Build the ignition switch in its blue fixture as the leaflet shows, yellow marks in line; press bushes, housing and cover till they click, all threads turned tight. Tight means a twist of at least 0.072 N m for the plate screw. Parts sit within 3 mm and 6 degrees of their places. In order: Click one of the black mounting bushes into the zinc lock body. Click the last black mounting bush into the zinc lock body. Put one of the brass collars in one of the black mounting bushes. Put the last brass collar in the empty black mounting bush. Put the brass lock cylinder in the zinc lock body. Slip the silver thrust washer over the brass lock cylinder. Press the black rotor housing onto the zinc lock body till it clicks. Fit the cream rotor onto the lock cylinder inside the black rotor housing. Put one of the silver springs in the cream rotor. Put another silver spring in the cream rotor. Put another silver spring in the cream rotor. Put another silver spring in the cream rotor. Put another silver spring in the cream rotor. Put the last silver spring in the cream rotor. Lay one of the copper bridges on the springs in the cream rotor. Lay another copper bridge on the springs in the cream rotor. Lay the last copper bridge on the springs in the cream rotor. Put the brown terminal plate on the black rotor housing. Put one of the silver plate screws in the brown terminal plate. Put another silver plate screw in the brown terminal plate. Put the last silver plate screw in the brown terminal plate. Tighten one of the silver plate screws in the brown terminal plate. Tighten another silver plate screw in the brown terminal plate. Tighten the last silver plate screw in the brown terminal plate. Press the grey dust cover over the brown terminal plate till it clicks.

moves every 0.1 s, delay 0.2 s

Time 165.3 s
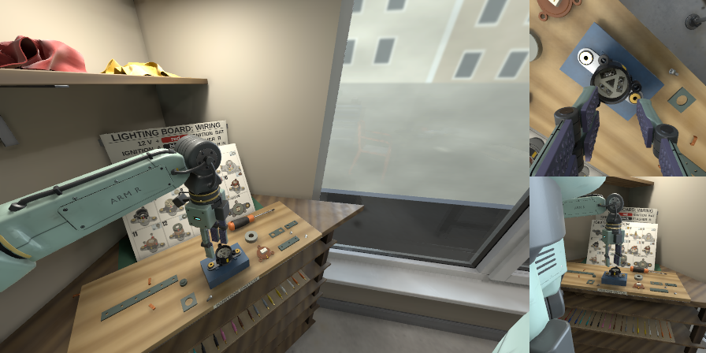C528 R465592330500600500480500402040e410548260

R492502500500491500500e500498494
R497500500
hold
hold
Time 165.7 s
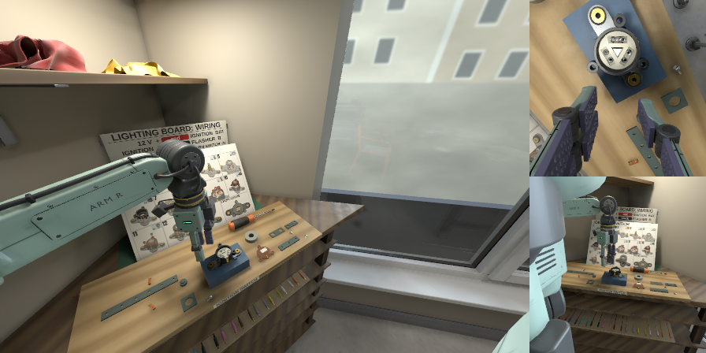C528 R458594329501600500508500400040e410547254

hold
R506499504500500500510
R512497509500501500500
R519496511
R522497509e506500524
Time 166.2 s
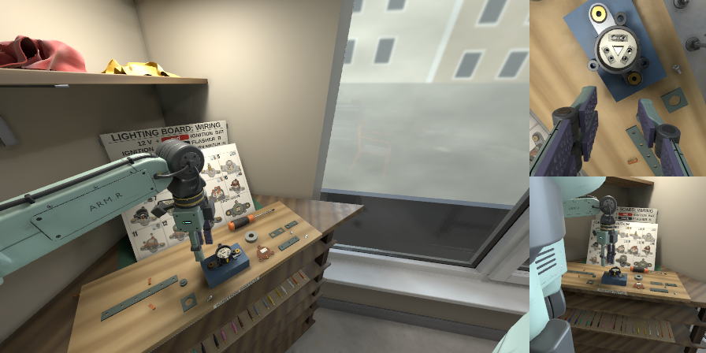C528 R459593330500600500508500400040e410547255

R523499508495500500500e506506533
R521501509490500499500
R517504509485500499500
R513506507482500499500
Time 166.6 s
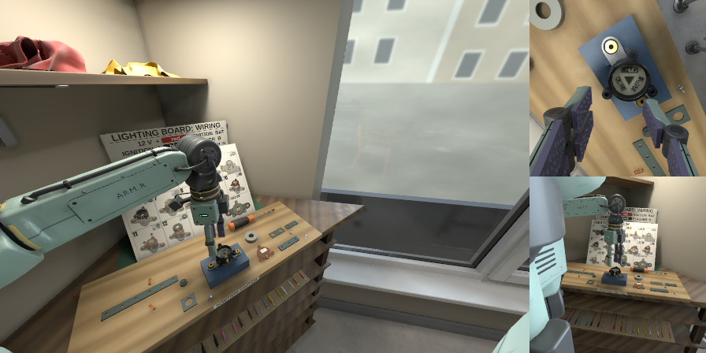C528 R467592333500600498508498400050e412547265

R507508504482500499500
R503509502482500499500e513505528
R500509501484500499500e512501521
R500508501487500499500e510500516
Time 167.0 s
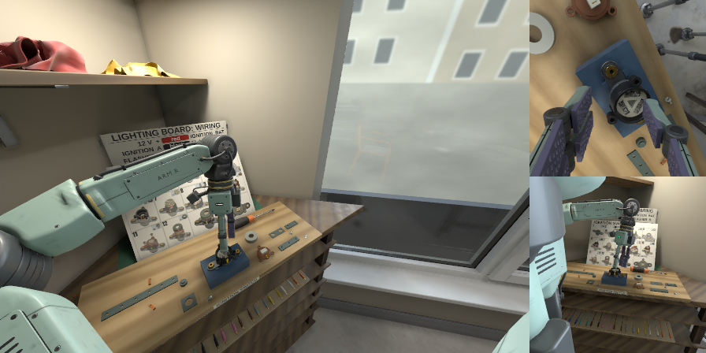C528 R472594336502597474507474404050e418548280

R499505500492500499500e506501510
R500503500
hold
hold
